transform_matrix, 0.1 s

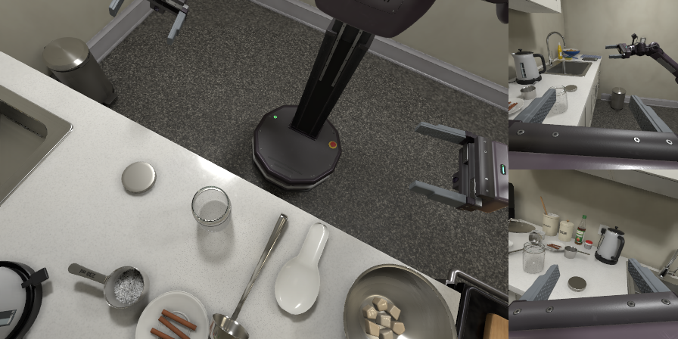R 472 -367 259, 97 23 -8, 25 -90 35, 103. L 490 216 277, 14 -99 -8, -99 -13 -5, 110. Camera 799 29 652, -36 -12 -92, -47 88 7
right matrix: -0.009 0.249 0.968 0.472 0.364 -0.901 0.235 -0.367 0.931 0.355 -0.083 0.259; gripper: 0.103
left matrix: -0.042 -0.990 0.137 0.490 -0.088 -0.132 -0.987 0.216 0.995 -0.054 -0.081 0.277; gripper: 0.110

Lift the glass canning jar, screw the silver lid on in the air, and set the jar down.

right matrix: 0.037 0.275 0.961 0.489 0.355 -0.902 0.244 -0.363 0.934 0.332 -0.131 0.246
left matrix: 0.003 -0.978 0.209 0.501 -0.131 -0.208 -0.969 0.190 0.991 -0.025 -0.129 0.261
